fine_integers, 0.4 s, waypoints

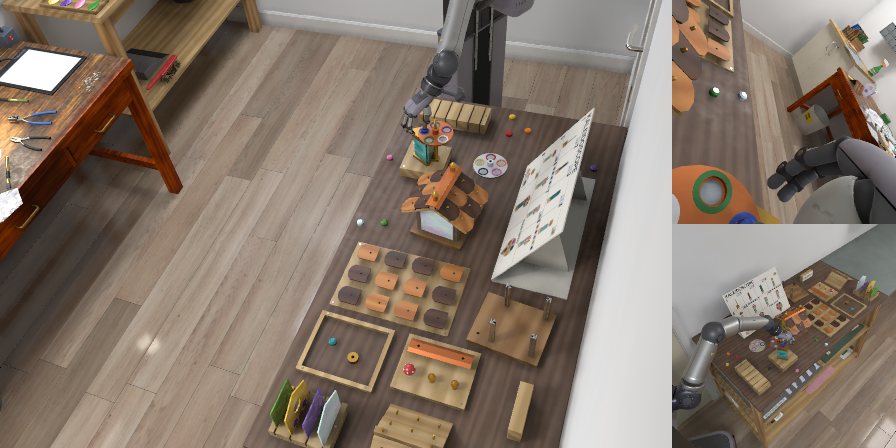R 308 -636 164, 1 -1 -100, -26 -97 1, 27, tips 12 20 104, 20 60 105, 5 60 106, -8 34 56. Base. Camera 1417 -1561 1527, -56 30 -77, 61 78 -13
30754,-63575,16361,31080,-4094,156,2728,1247,1976,10404,2016,5955,10549,548,5974,10577,-830,3375,5560,0,0,0

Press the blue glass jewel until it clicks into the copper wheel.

30647,-63602,15053,31113,-4138,23,2816,1248,1829,10454,2013,5962,10547,544,6025,10574,-828,3375,5570,-27,-42,0
